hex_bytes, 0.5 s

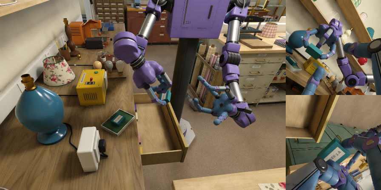R 104 415 554, 61 79 -4, 76 -60 -25, 0, tips 0 34 114, 38 0 180, 0 -8 139, -37 0 179. L 284 414 564, -87 -50 0, 50 -86 -10, 64, tips 0 42 178, 146 0 157, 0 -42 179, -146 0 158. Camera 736, 2 60 80, 100 -3 0

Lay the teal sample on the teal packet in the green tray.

61A2C95F1BDB6D3984FFF8008008008008008008008008008008008008007FF801800800800AB0800800800800800800800800800800800800
